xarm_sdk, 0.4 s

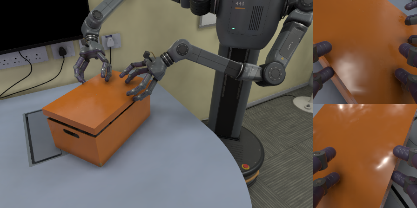R 542 -617 217, 70 34 -62, 27 -94 -21, 84, tips 22 -52 176, 22 51 176, -22 52 176, -22 -52 176. L 560 -440 216, 42 -73 -54, -79 -59 18, 99, tips 22 60 176, 22 -59 176, -22 -59 176, -22 60 176. Camera 1373 -74 716, -80 -24 -56, -29 96 0
right.set_servo_cartesian([542.4, -617.2, 217.3, -161.6, -48.9, 1.9])
right.set_gripper_position(472)
right.move_thumb(22.1, -51.8, 176.3)
right.move_index(22.1, 51.5, 175.7)
right.move_middle(-22.1, 52.0, 175.8)
right.move_ring(-22.1, -51.6, 175.7)
left.set_servo_cartesian([560.5, -440.1, 215.8, 161.4, -55.1, -37.8])
left.set_gripper_position(557)
left.move_thumb(22.1, 59.5, 176.0)
left.move_index(22.1, -58.9, 176.2)
left.move_middle(-22.1, -59.3, 175.7)
left.move_ring(-22.1, 59.6, 176.2)

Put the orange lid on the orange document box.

right.set_servo_cartesian([546.5, -614.0, 202.3, -159.8, -48.4, 1.0])
right.set_gripper_position(473)
right.move_index(22.1, 51.4, 175.7)
right.move_middle(-22.1, 35.1, 174.8)
right.move_ring(-22.1, -51.8, 175.4)
left.set_servo_cartesian([560.5, -445.9, 202.8, 160.2, -55.0, -37.8])
left.move_thumb(22.1, 59.8, 176.1)
left.move_index(22.1, -59.2, 176.2)
left.move_middle(-22.1, -45.9, 176.4)
